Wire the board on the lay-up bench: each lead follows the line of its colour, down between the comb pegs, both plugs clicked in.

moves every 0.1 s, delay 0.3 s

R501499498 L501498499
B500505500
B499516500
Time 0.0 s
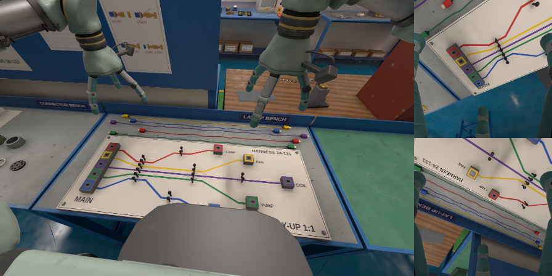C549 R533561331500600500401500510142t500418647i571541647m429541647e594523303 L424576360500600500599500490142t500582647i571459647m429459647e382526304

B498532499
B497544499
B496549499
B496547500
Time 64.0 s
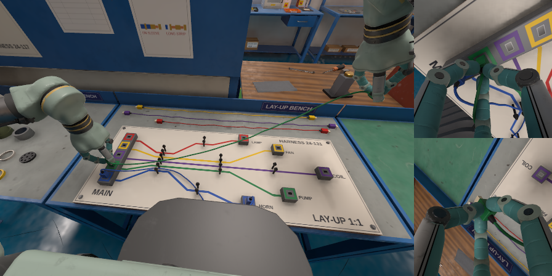C548 R603557338555583495417555508008t500493643i514505646m486504646e607504282 L412612326500600500510500600007t500508645i512493647m489493647e359547281

R512518499 L500498499t500508501i502499499m498499499
R515523498t500504498i478493488m521495489 L500495501t500510502i505497500m495497500
R518526496i479493488m520495489 L501491507t500509502i506497500m495497500
R519527495 L503485513501499501500m495497501
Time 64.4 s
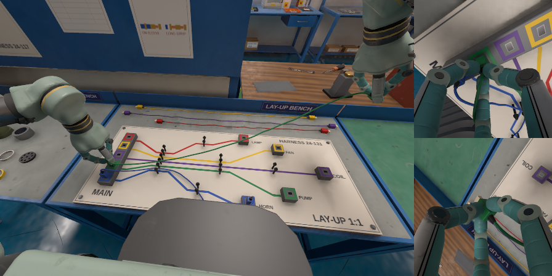C548 R604559338555583494417556508009t500493644i514505646m486504646e609506281 L412612326500600499510501599008t500510644i512493646m488493646e359547280

R520527495i479494488 L507476518503493502500t500501500i502499500
R519527496 L511467521505487504500e514480522
R516524497 L513464517507482506500m499500500e515476521
R513519498 L513467512507482506500i499500500m501501500e516477520
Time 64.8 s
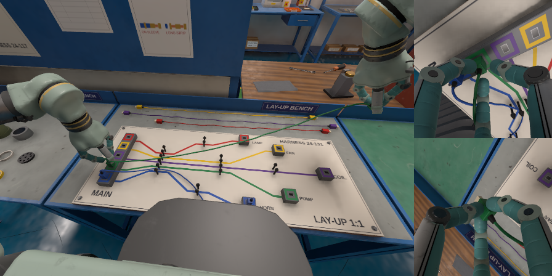C549 R610568337555583494417556508009t500493644i514505646m486504646e614512279 L412610328499600500510500600023t500519646i517490646m483490646e360545282

R508511498 L509478505505487505500e511486514
hold
hold
L500499499500499500500
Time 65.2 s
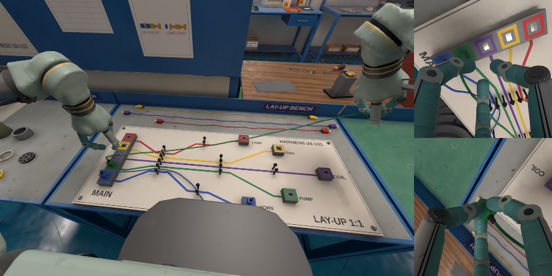C549 R614576336555583494417555508009t500493644i514505646m486504646e617517279 L416599334493600506491493599023t500519646i517490646m482490647e364538287

hold
R500499499
hold
hold
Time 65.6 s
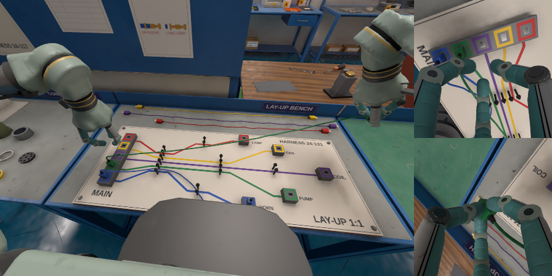C548 R615577336555583494417556508009t500493644i514505646m486504646e618517279 L416598334491599507488491599022t500519646i516490646m483491647e365538288

hold
R500499499
Rt500503499
hold
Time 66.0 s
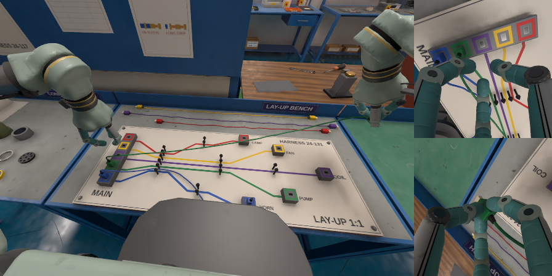C549 R615577336555583494417556508009t500493644i514505646m486504646e618517279 L416598334491599507487492599022t500519646i516490646m483491647e365538288

hold
hold
hold
hold
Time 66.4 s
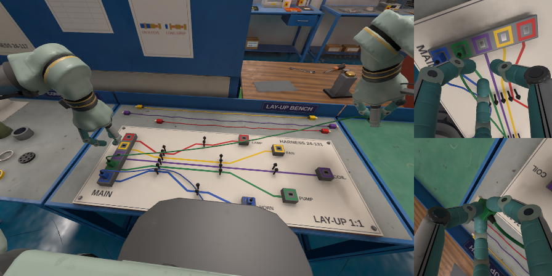C549 R615577336555583494417556508009t500492644i514505646m486504646e618517279 L416598334491599507487492599022t500519646i516490646m483491647e365538288

hold
R501499499 L507498498503494502500t500496501i497502501m505503500
R501499499500501499500 L515497497505487505500
R502499499 L525497495508478508500t500495500i496503500m505503500
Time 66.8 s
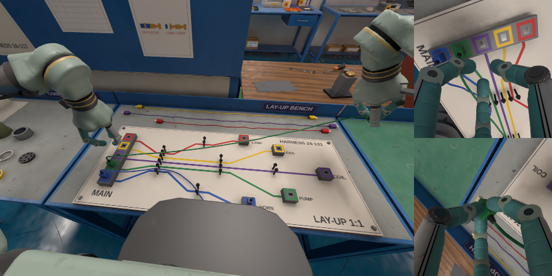C549 R615577336555583494417556508009t500492644i514505646m486504646e618517279 L416598334491599507487492599022t500519646i516490646m483491647e365538288

L532496494510472509500t500494500i495503500m505503500
R503499499 L537496493511468510500t500494500i495503500m505503500
R503499499 L538496493512466511500t500494500i495503500m505503500
R503499499 L538496493512466511500t500494499i494503499m506503499
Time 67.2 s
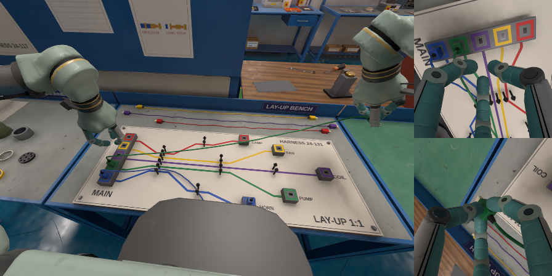C548 R615577336556583494418556508009t500492644i514505646m486504646e618517279 L421597334484598511473485595013t500514647i513493647m488493647e370535295

L538496493512466511500t500495499i494503499
R502499498 L537496493512466510500i496502498m504502498
R502499498m520496489 L537496494512466510500t500495498i495503497m506504497
R502499498 L537496494512466511500i494504497
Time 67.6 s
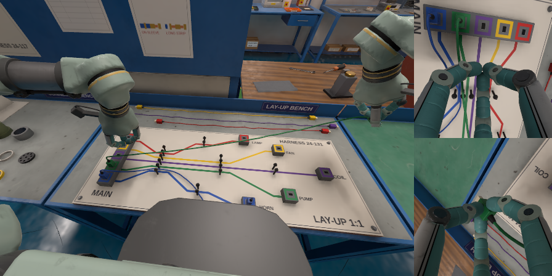C549 R616577336556583494418556509009t500492644i514505646m486504646e617517279 L433596332467593515443468576000t500508647i508495647m493496647e386531311

R502499499 L537497494512466511500e567494529
R502499499 L537497494512466511500e566492523
L536497494512467511500m506504497e563492517
R501498498 L533499495511469510500e557496513
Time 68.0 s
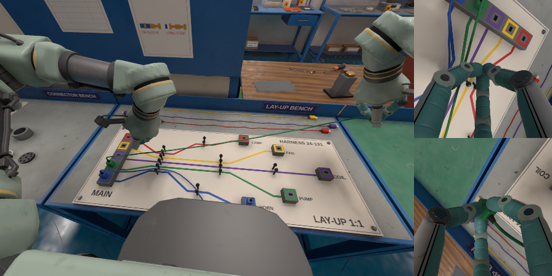C549 R617577336556583494418556509009t500492644i514505646m486505646e618517278 L444595330451586511425452545000t500507647i507496647m494496647e408529322

R501498498 L529504495511474508500e548505511
L521515496509482505500e534515510
L513525496508490503500e523522509
R498499499 L505533497508498501500e513527508
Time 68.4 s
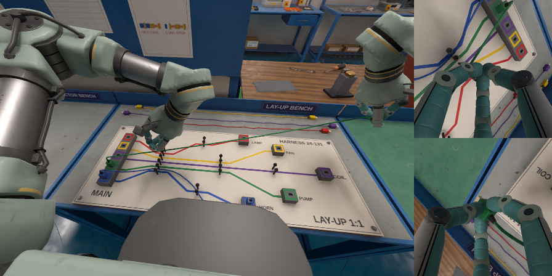C549 R617577336556583494418556509009t500492644i514505646m486505646e618517278 L456594328438579501422438509000t500507647i507496647m494496648e427527327

R496498500 L501536497508502500500
R494498500m519495489 L500536496509505500500t500493497i492505495m509505495
R491498499 L500536496508506500500t500488494i486508491m515509491
R489499498 L499534497506505500500t500485492i483510488m518511487
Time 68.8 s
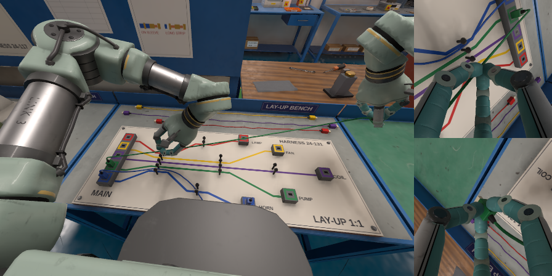C549 R617577336556583494418556508009t500493644i514505646m486505646e618517278 L460604327435576503424435493000t500507647i507496647m494496648e433535330

R488498494i480493488 L499531498503504499500m518511487
R490498481 L500524498500503499500i483510488
R492498465 L500517498497502499500
R494499450 L501510497495502500500
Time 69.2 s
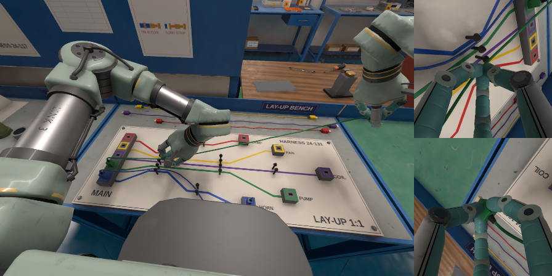C549 R615577336556583494418556509009t500493644i514505646m486505646e617517279 L461614327435575511424436492000t500506647i506496647m495496647e435544332

R495500444 L502507497494502500500
R496503447500500503500 L502505497493503500500
R498510456500500504500 L502506498493504500500
R502521472500500504500 L502505499493504500500
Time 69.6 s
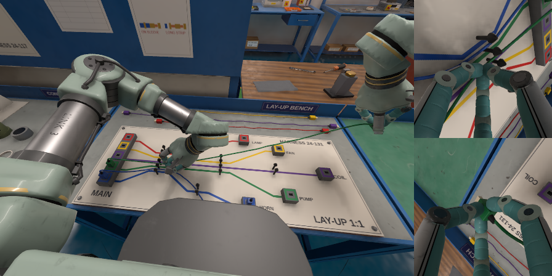C549 R613577325556583494418556509009t500493644i514505646m486505646e622516271 L461620326436576511424436496000t500506647i506497647m495497647e436548332

R506532485 L502505500494504500500
R509542494 L501503500496503500500
R510547497
R509549498
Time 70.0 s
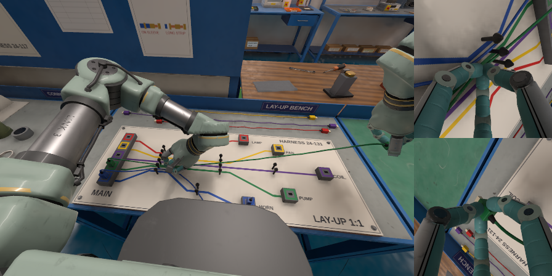C548 R612581312553585495416553509009t500493644i514505646m486505646e628521263 L462623326436576507424435504000t500506647i506497647m495497647e436549333

R506546498
R496538499
R486527500
R480516501
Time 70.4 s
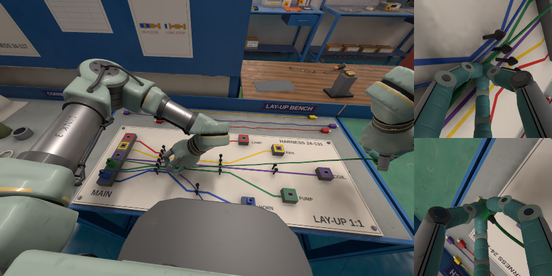C549 R616597311553585494416553509009t500493644i514505646m486505646e631531264 L462623326436576506424435508000t500506647i506497647m495496647e436549332

R480508501i479493488m519495490
hold
R493500499 L499499499
hold
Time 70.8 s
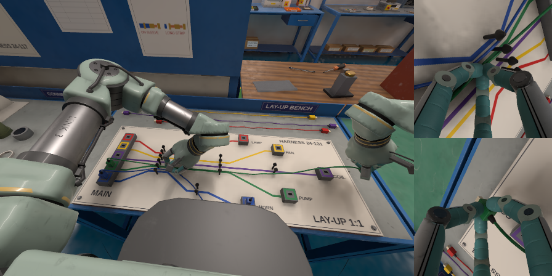C549 R612606311553585494416553509009t500492644i514505646m486505646e629535269 L462623326436576507424436508000t500506647i506497647m495496647e436549332

hold
hold
hold
hold
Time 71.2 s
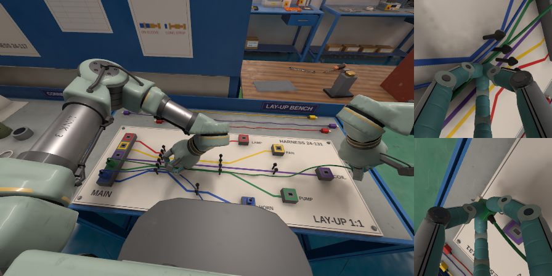C549 R610607312553585495416553509009t500492644i514505646m486505646e629535271 L462623326436576507424435508000t500506647i506497647m495496647e436549332

hold
R498498500 L498499499
hold
hold
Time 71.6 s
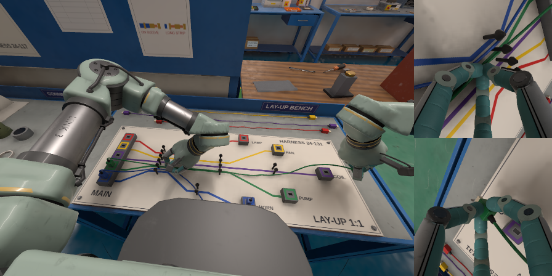C549 R610607312553585495416553508009t500492644i514505646m486505646e629535271 L462623326436576507424436508000t500506647i506497647m495496647e436549332

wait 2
R494497496497495504500 L498488499
R488496493494489508500 L496475500500499500500
R481494489490481513500 L492460500500497500500
R476494486487476516500t500503498 L485454499500496500500
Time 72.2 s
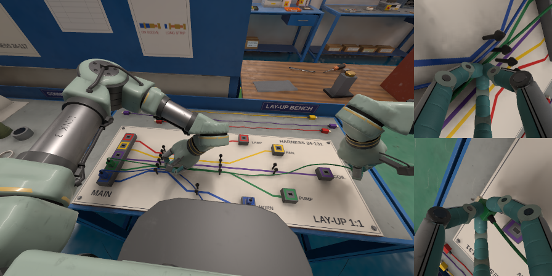C549 R609607312553585494416553508009t500492644i514505646m486505646e629535271 L462623326436576507424436508000t500506647i506497647m495496647e436549332

R473494484485474517500 L469460499500494500500
R472494484485473518500 L452472499500492500500
R471494484484473519500 L437486499500491500500t500492495i491506494m510506493
R471493485484472519500 L432496499500491500500t500496498i496503498m505503497
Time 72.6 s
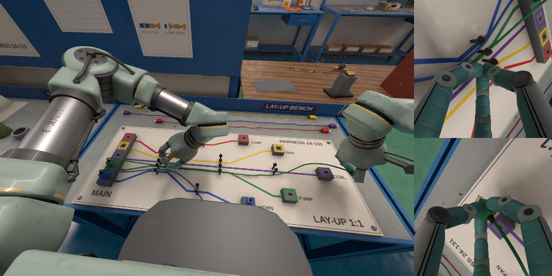C549 R603606309541591494410540485009t500492644i514505646m486505646e630535267 L459612326436576505424436505000t500506647i506497647m495496647e430538331

R472493485484472519500 L443511498500493500500t500497498m505502497
R472494485485472519500 L460525498i496503497
R473495485484473519500 L478536498
R472496487484473519500 L490539499
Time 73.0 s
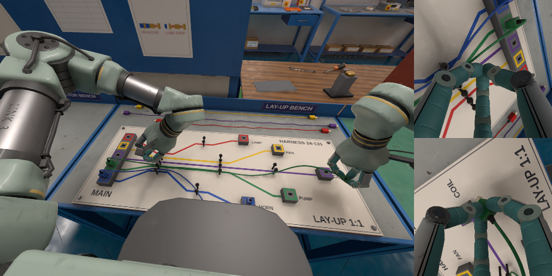C549 R594605304524596487414515452009t500492644i514505646m486505646e631535265 L440607326436577498423436498000t500507647i507496647m494496647e410535325

R470496489484472519500 L496534499t500494496i493504495m508505495
R468496493484472519500 L498527499t500489494i487508492m514508491
R465497496485472519500 L498516499t500485492i483510489m518511488
R463498499484473519500 L498504499i483510489
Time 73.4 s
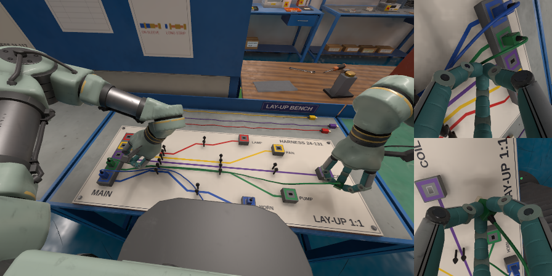C548 R584603299509596475433488427009t500492644i514505646m486505646e630535268 L432618326436577497424436496000t500507647i507496647m494496647e406544325

R461499501484473519500e476499539 L500482501
R461501504485474518500 L503461503i483509489
R464509509489479514500t500503499 L504446505
R470517513493486510500m519495490 L504443504500499500500m518511488
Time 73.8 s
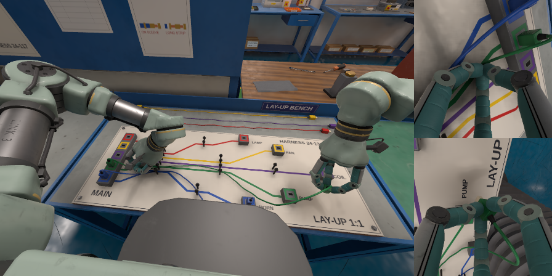C549 R573603297499591459464462415009t500492644i514505646m486505646e625535278 L432623326436576497424435496000t500506647i506497646m495496647e407546325

R480522512496493505500 L502458502
R489520507 L501476500
R496513502
R499506500 L500497499t500492496i491506495m510506494
